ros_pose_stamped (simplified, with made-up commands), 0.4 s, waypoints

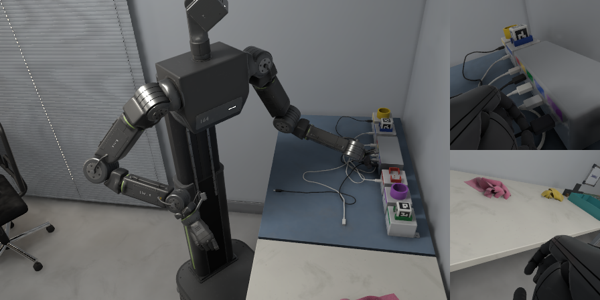R 314 -196 106, 6 34 -94, 98 -17 0, 10, tips 14 23 91, 14 56 92, 5 37 62, -8 34 55, -18 33 50. L 334 608 33, 32 30 -90, 67 -74 0, 0, tips 15 -31 90, 16 -44 91, 5 -37 54, -8 -34 48, -18 -33 44. Base. Camera 1139 -626 1152, -69 43 -58, 58 81 -9
right_pose: {position: {x: 0.3145, y: -0.1965, z: 0.1058}, orientation: {x: -0.754, y: -0.633, z: -0.134, w: 0.113}}
right_gripper: {position: 0.0104}
right_thumb: {thumb_x: 0.0142, thumb_y: 0.0231, thumb_z: 0.0907}
right_index: {index_x: 0.0144, index_y: 0.0556, index_z: 0.0916}
right_middle: {middle_x: 0.0054, middle_y: 0.0366, middle_z: 0.0622}
right_ring: {ring_x: -0.0081, ring_y: 0.0337, ring_z: 0.0554}
right_little: {little_x: -0.0183, little_y: 0.0332, little_z: 0.0497}
left_pose: {position: {x: 0.3339, y: 0.6084, z: 0.0325}, orientation: {x: -0.909, y: -0.350, z: -0.210, w: 0.082}}
left_gripper: {position: 0.0000}
left_thumb: {thumb_x: 0.0149, thumb_y: -0.0313, thumb_z: 0.0898}
left_index: {index_x: 0.0161, index_y: -0.0437, index_z: 0.0910}
left_middle: {middle_x: 0.0053, middle_y: -0.0371, middle_z: 0.0539}
left_ring: {ring_x: -0.0082, ring_y: -0.0340, ring_z: 0.0484}
left_little: {little_x: -0.0178, little_y: -0.0335, little_z: 0.0437}
base: {forward: 0.0000, left: 0.0000, turn_left: 0.000}

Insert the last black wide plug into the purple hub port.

right_pose: {position: {x: 0.3145, y: -0.1969, z: 0.1057}, orientation: {x: -0.754, y: -0.633, z: -0.133, w: 0.113}}
right_gripper: {position: 0.0112}
right_thumb: {thumb_x: 0.0143, thumb_y: 0.0232, thumb_z: 0.0914}
right_index: {index_x: 0.0137, index_y: 0.0567, index_z: 0.0917}
right_middle: {middle_x: 0.0054, middle_y: 0.0367, middle_z: 0.0624}
right_ring: {ring_x: -0.0083, ring_y: 0.0340, ring_z: 0.0547}
right_little: {little_x: -0.0181, little_y: 0.0332, little_z: 0.0494}
left_pose: {position: {x: 0.3418, y: 0.6134, z: 0.0327}, orientation: {x: -0.910, y: -0.349, z: -0.210, w: 0.082}}
left_gripper: {position: 0.0006}
left_thumb: {thumb_x: 0.0168, thumb_y: -0.0452, thumb_z: 0.0818}
left_index: {index_x: 0.0189, index_y: -0.0301, index_z: 0.0817}
left_middle: {middle_x: 0.0053, middle_y: -0.0380, middle_z: 0.0523}
left_ring: {ring_x: -0.0082, ring_y: -0.0349, ring_z: 0.0477}
left_little: {little_x: -0.0177, little_y: -0.0345, little_z: 0.0430}
